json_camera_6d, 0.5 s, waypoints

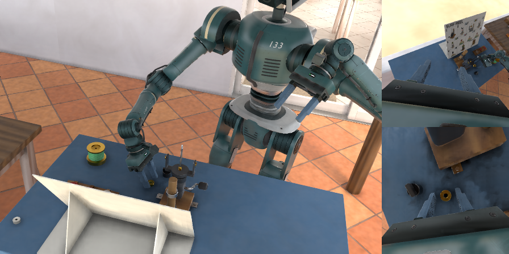R -143 187 1405, 30 87 40, -39 49 -78, 48. L 265 -45 1069, -63 77 1, -59 -49 65, 68. Base. Camera 970, 9 -83 -56
{"right": {"position": [-0.143, 0.187, 1.405], "rotation": [0.869, -0.080, -0.488, -0.392, 0.491, -0.778], "gripper": 0.048}, "left": {"position": [0.265, -0.045, 1.069], "rotation": [-0.505, -0.404, -0.763, -0.586, -0.489, 0.646], "gripper": 0.068}, "base": [0.000, 0.000, 0.000]}

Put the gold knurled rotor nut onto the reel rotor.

{"right": {"position": [-0.144, 0.196, 1.411], "rotation": [0.869, -0.080, -0.488, -0.392, 0.490, -0.778], "gripper": 0.048}, "left": {"position": [0.265, -0.045, 1.069], "rotation": [-0.505, -0.404, -0.763, -0.586, -0.489, 0.646], "gripper": 0.068}, "base": [0.000, 0.000, 0.000]}
